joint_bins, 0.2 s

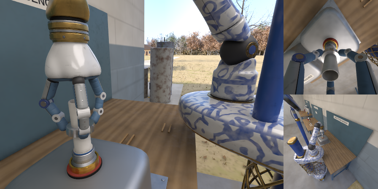R joints -61 40 24 83 -17 60 -138, 180 518 218, -1 0 -100, -69 -72 0, 47, tips 0 -32 147, 27 16 146, -28 15 146. Torso joints 580. Base. Camera -91 616 349, 69 -67 -27, -70 -72 0

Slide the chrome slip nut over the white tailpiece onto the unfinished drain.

127 133 127 131 125 120 130 59 128 128 128 128 127 128 128 129 128 128 128 128 128
